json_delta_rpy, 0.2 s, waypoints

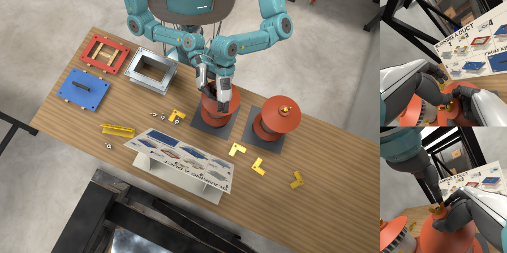R 519 127 262, 44 79 -42, 88 -48 3, 23, tips 16 20 124, 16 72 125, 6 45 63. L 561 120 286, 0 0 -100, -98 -19 0, 36, tips 13 -24 124, 24 -75 126, 7 -75 125. Base. Camera 940 11 1251, -28 0 -96, -2 100 1

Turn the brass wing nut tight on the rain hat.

{"right": {"position": {"x": -0.1, "y": 0.1, "z": -4.6}, "rotation": {"roll": -0.6, "pitch": 0.2, "yaw": 0.5}, "grip": 0.08, "thumb": {"thumb_x": -3.7, "thumb_y": 16.6, "thumb_z": -3.5}, "index": {"index_x": 1.0, "index_y": -16.0, "index_z": -3.5}, "middle": {"middle_x": 0.0, "middle_y": 0.1, "middle_z": 0.0}}, "left": {"position": {"x": -18.8, "y": 4.5, "z": -2.1}, "rotation": {"roll": 2.5, "pitch": -0.6, "yaw": -2.0}, "grip": 0.42, "thumb": {"thumb_x": 4.6, "thumb_y": 4.0, "thumb_z": 1.0}, "index": {"index_x": 0.0, "index_y": -0.1, "index_z": 0.0}, "middle": {"middle_x": 0.0, "middle_y": 0.8, "middle_z": 0.0}}, "base": {"forward": -0.2, "left": -0.3, "turn_left": 0.0}}
